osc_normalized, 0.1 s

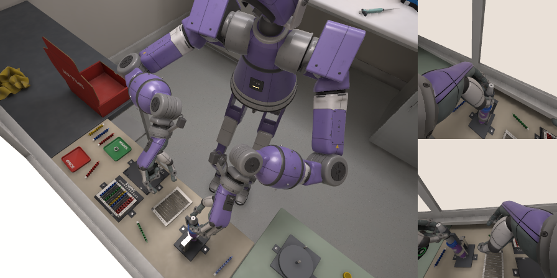R 527 -101 1038, 29 56 -78, 88 -47 0, 32, tips 15 14 124, 15 79 126, 6 44 75, -10 40 66. L 575 29 1023, 36 -55 -75, -84 -54 -1, 19, tips 15 -31 124, 22 -65 125, 4 -64 125, -12 -60 122. Base. Camera 751 128 1737, -51 -22 -83, -45 89 4

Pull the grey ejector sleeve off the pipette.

[0.000, 0.000, 0.000, 0.000, 0.000, 0.000, 0.34, 0.000, 0.000, 0.000, 0.000, 0.000, 0.000, 0.000, 0.000, 0.000, 0.000, 0.000, 0.000, -0.002, 0.003, 0.005, 0.000, 0.000, 0.000, 0.95, 0.007, -0.013, -0.019, 0.004, 0.008, -0.006, 0.001, 0.007, 0.000, 0.000, 0.000, 0.000, 0.000, 0.000, 0.000]
